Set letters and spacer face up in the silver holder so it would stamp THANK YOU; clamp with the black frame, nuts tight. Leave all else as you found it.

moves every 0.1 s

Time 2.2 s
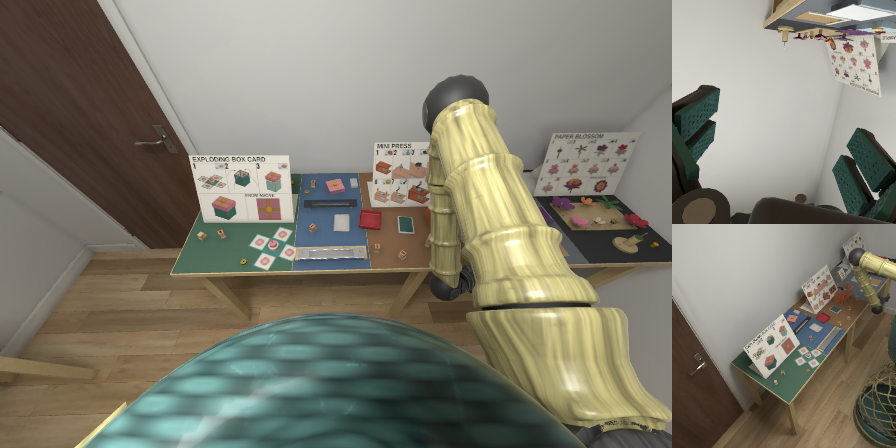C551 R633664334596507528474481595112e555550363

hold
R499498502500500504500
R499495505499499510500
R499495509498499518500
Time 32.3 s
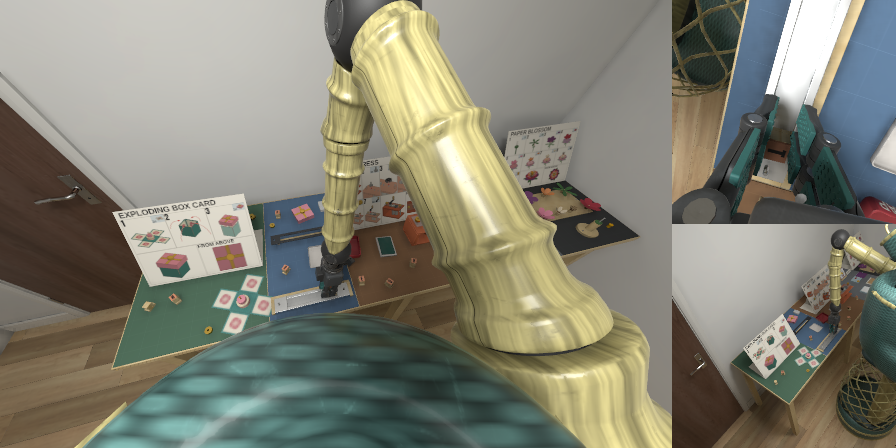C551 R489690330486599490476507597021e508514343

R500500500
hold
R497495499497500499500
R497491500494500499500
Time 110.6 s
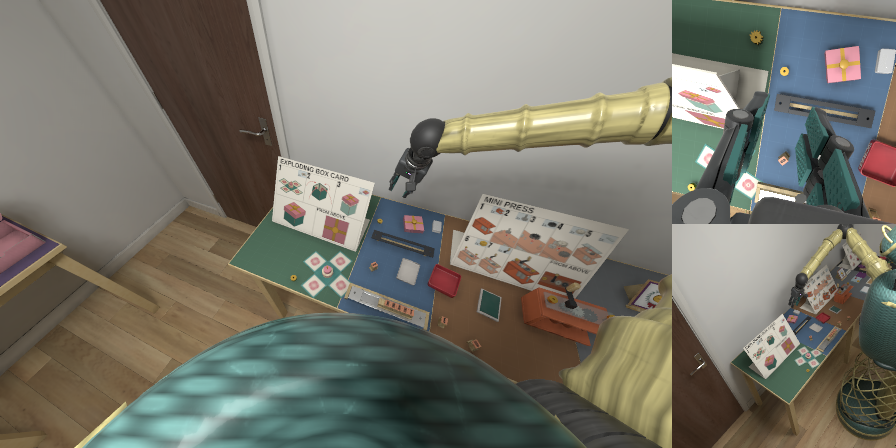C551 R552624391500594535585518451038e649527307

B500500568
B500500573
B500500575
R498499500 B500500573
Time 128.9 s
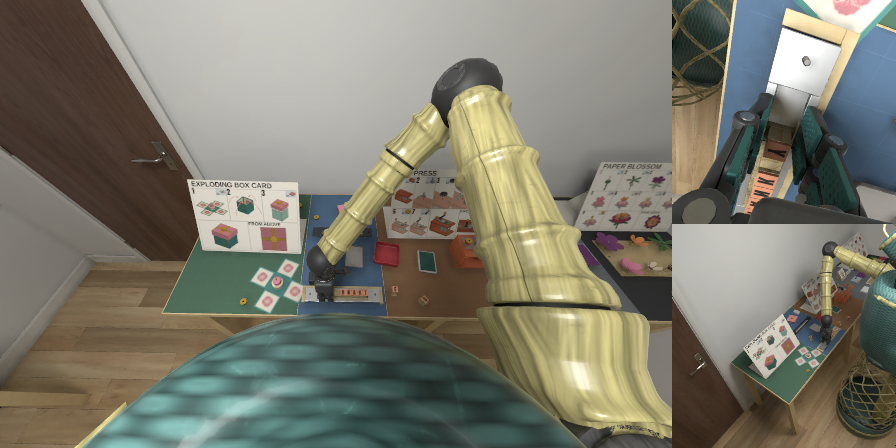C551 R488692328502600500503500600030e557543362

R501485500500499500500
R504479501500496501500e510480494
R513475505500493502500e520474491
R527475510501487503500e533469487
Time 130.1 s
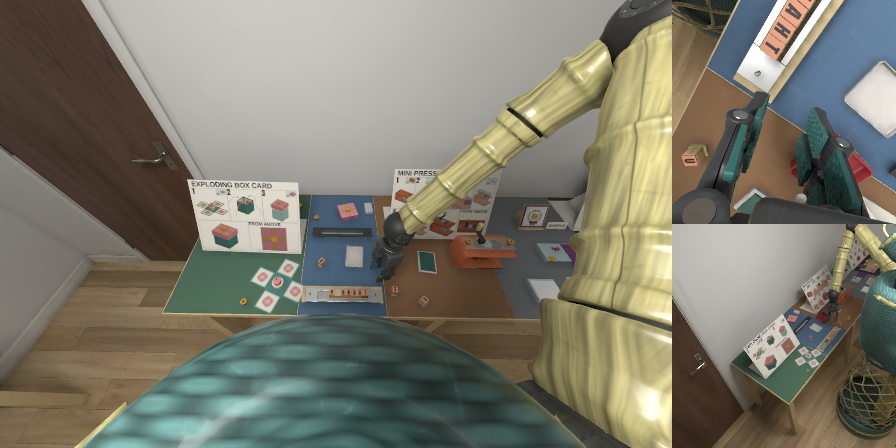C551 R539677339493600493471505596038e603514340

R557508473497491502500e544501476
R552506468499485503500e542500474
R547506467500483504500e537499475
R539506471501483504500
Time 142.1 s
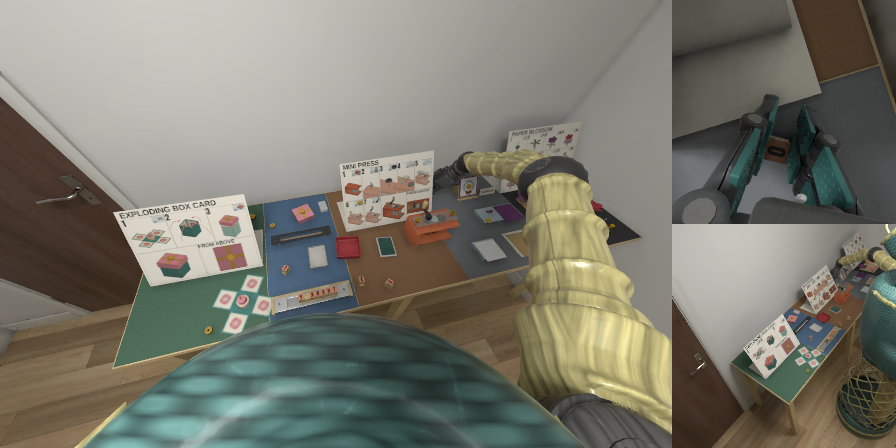C551 R611693458453586517535500594021e618583346

Re508506494
Re510508492
Re509509493
Re509510492
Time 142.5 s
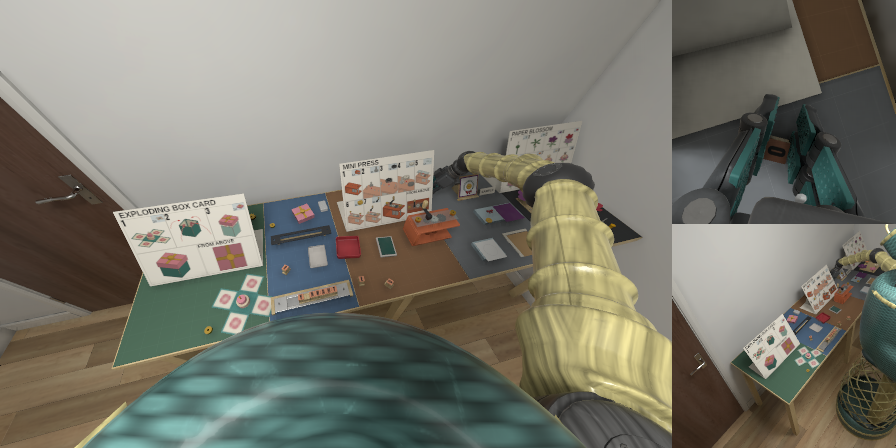C551 R611693458453587517535500594021e621586344

Re509512492
Re508511492
Re507511493
Re507512492
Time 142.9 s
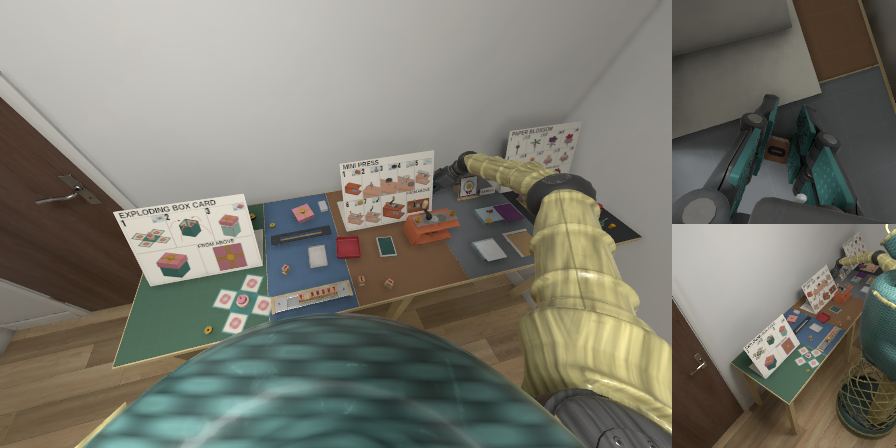C551 R611693458453587517535500594021e625591341

Re506514493
Re505513494
Re505514493
Re504513494
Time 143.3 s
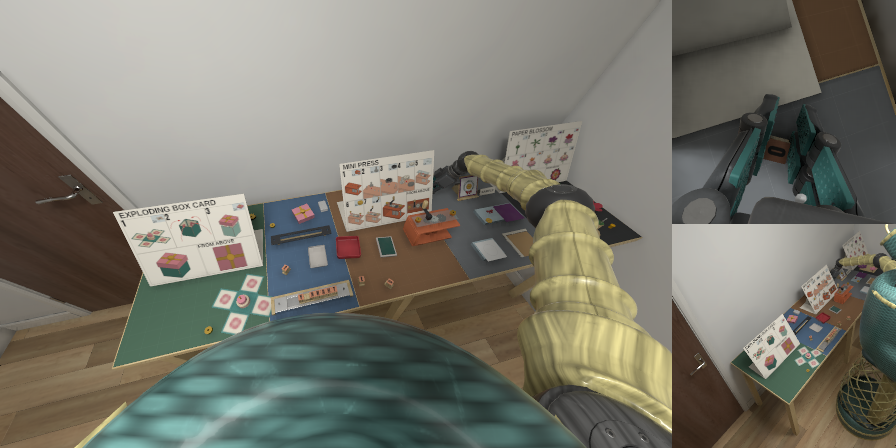C551 R611693458453587517535501594021e627596338

hold
Re501504498
hold
hold
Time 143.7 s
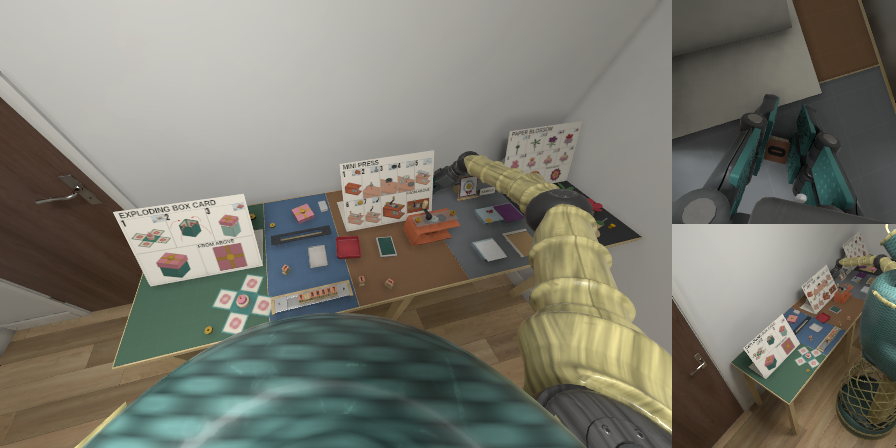C551 R611693458453586517535500594021e628599337

R500498500
R500492500
R503485501500500499500
R514480504499500496500
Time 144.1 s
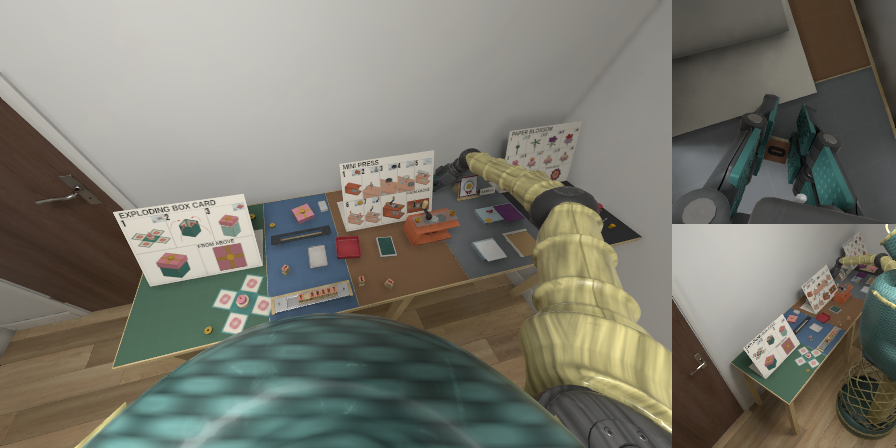C551 R613689459454587517535500594021e629597337

R526478506498500492500
R538471506497502487500
R542466502498504482500e509468500
R529465491500505483500
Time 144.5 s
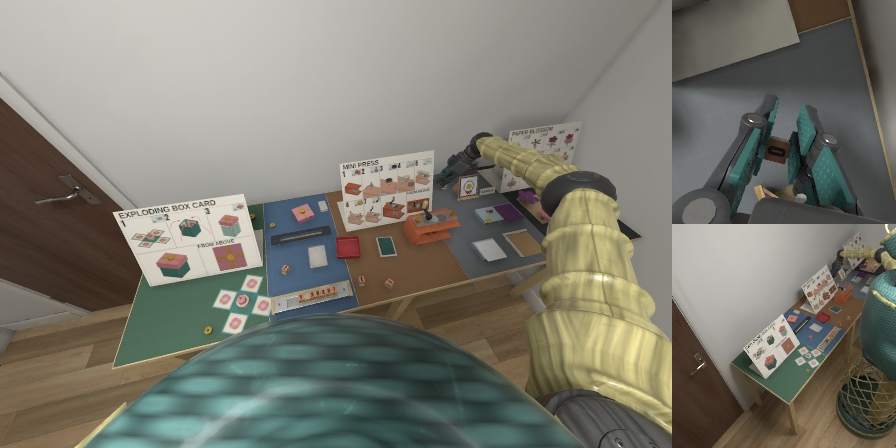C551 R629677460473595516538496592021e630587338

R511469480502504485500
R502472475503504487500
R494473473503504489500e531465470
R482476467504503490500e529470470
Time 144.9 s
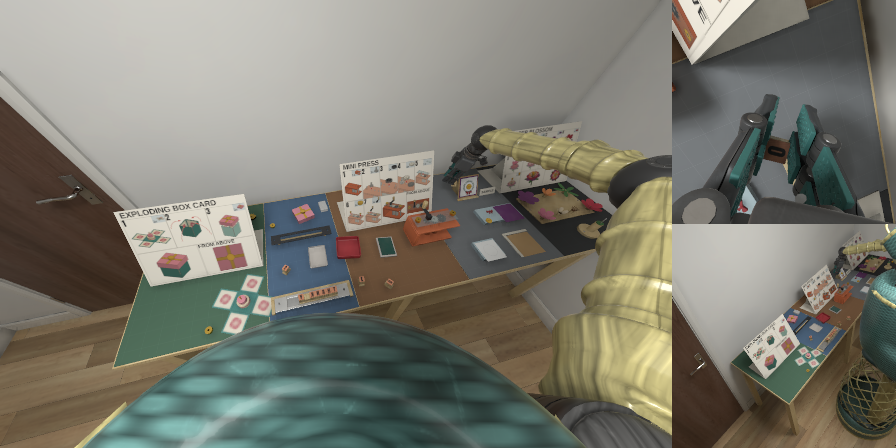C551 R628665449493597522542483589021e644569326

R473477461505502491500e526467469
R465477455505502493500e523469469
R458478452505501494500e519474472
R454482451504500494500e514479477
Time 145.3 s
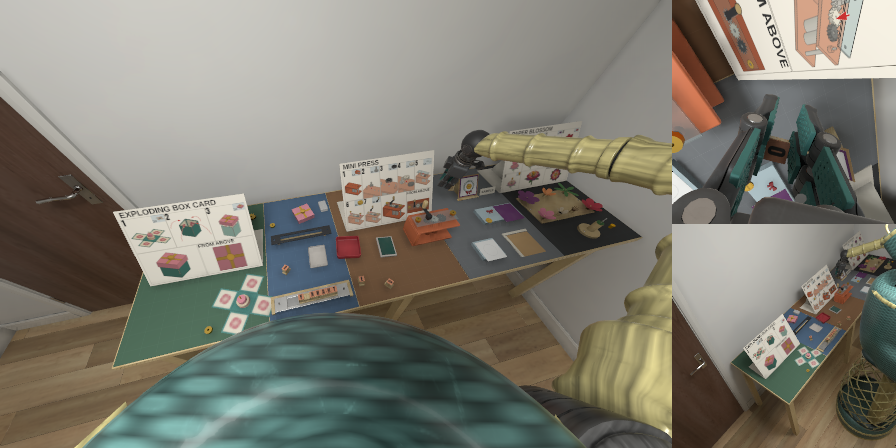C551 R612655430505595531541470586021e655555312

R451484453504500495500e510483482
R450486454503500496500e506487488
R450488454502499497500e503490493
R449490454501498497500e500492498
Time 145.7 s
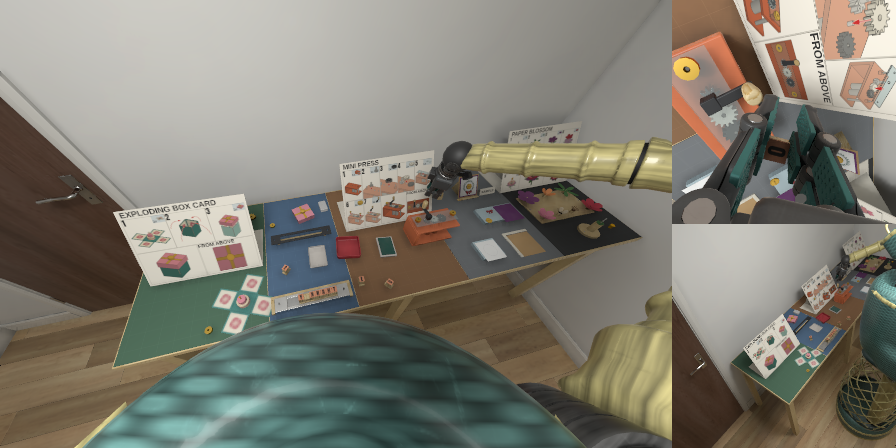C551 R591650410510592537539462584021e658549306

R448492455501498498500
R447495456500498499500
R446496457499497499500e488493514
R445498457498496500500e485495518
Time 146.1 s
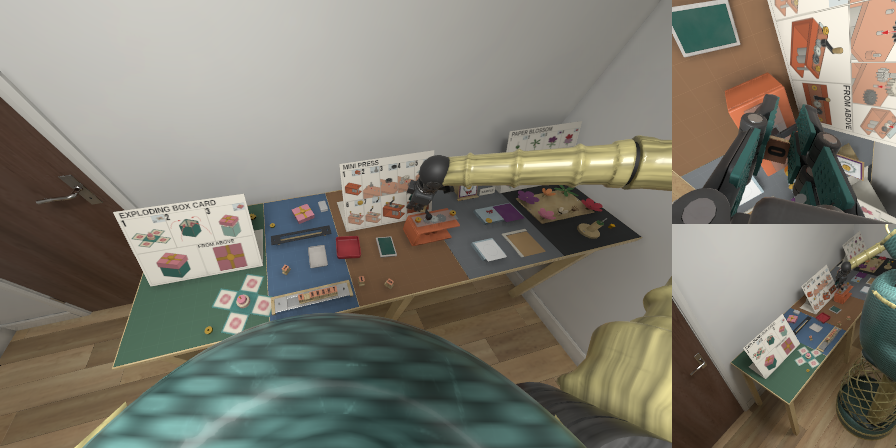C551 R567647391510592538534461585021e655546309

R444500458497496501500e482495522
R443501459496496501500e478496527
R443504459495495502500
R442506460494493503500
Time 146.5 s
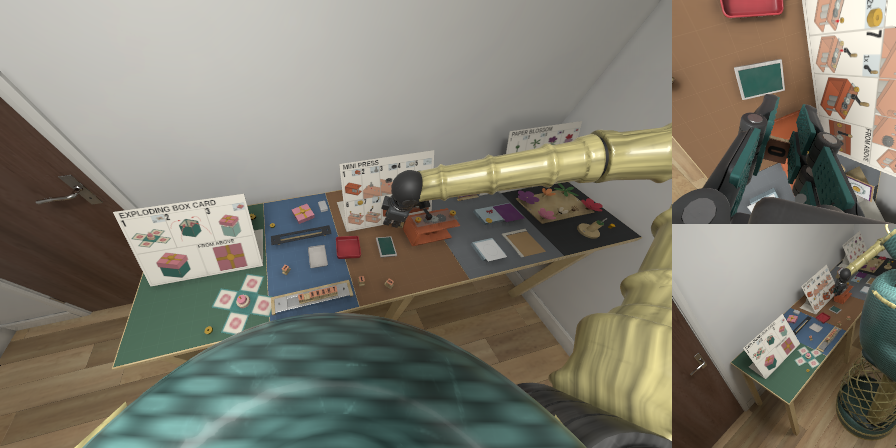C551 R543648373505594534529466589021e646544319

R442508461493493504500e466501533
R441511462492493504500e467506534
R441513464491492505500e464510534
R441514465490490507500e465513531
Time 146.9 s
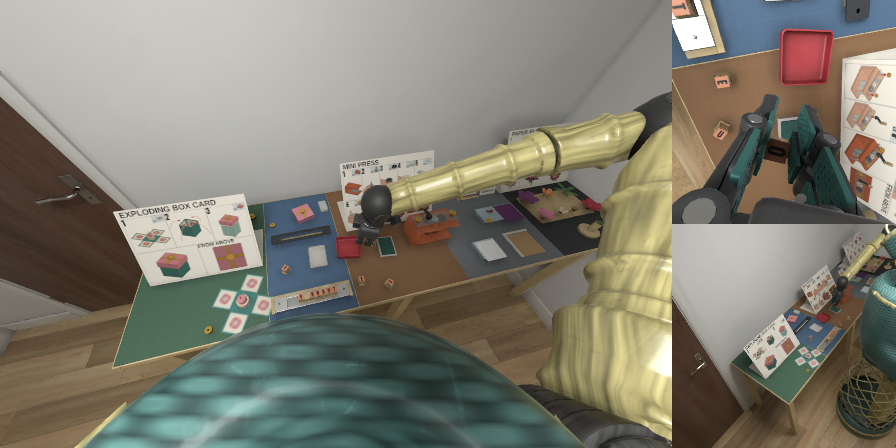C551 R518652356496597524521478595021e631545334

R440515465490490508500e464517530
R440517465490490509500e463522529
R440519467489490510500e463527527
R440521468489489511500e464534524
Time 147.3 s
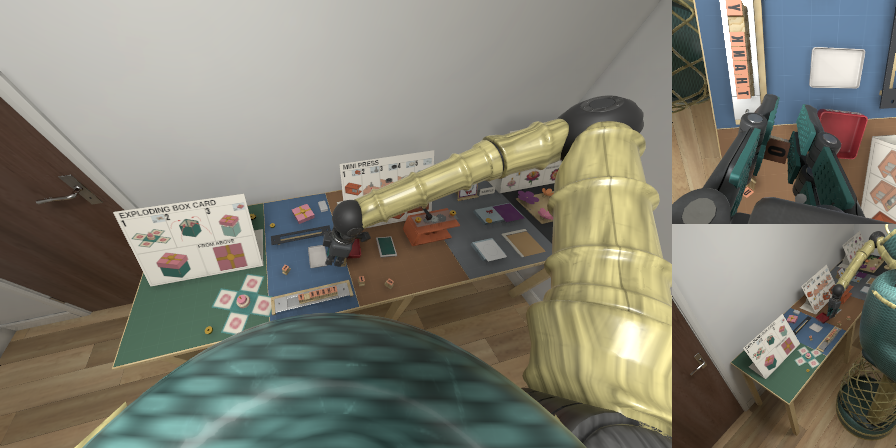C551 R492660342481598507508494600021e615553347

R440523468489488512500e464539522
R440525469488489513500e466541520
R441526470488489513500e467547517
R445528473490489514500e471551511
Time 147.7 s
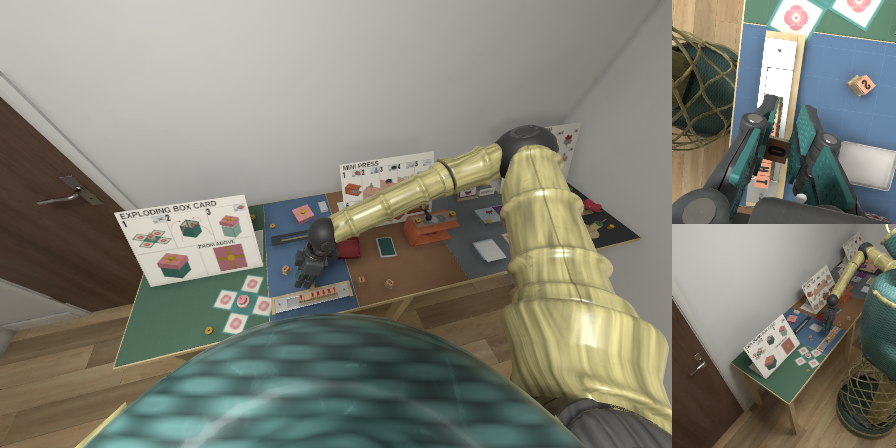C551 R467671329465593487490511599021e599570356

R452528477491490513500e474550507
R466526485493493510500
R479527491495495507500
R489521497
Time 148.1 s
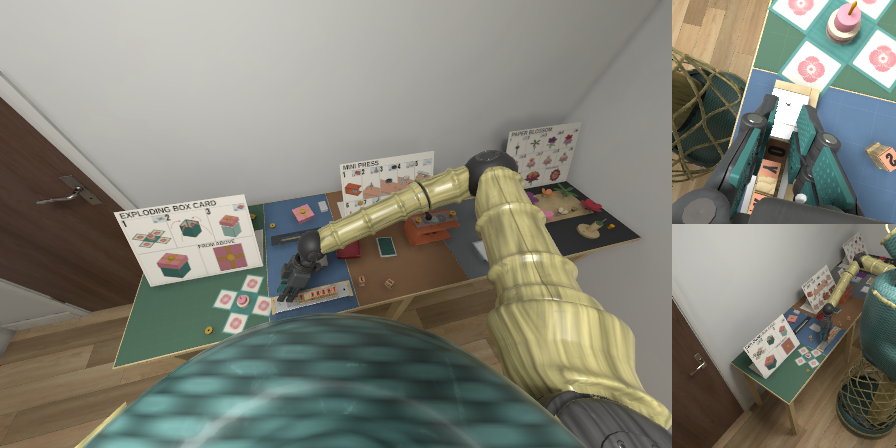C551 R454683322455586474478518596021e590587358

R496517499
R499510500500500501500
hold
hold
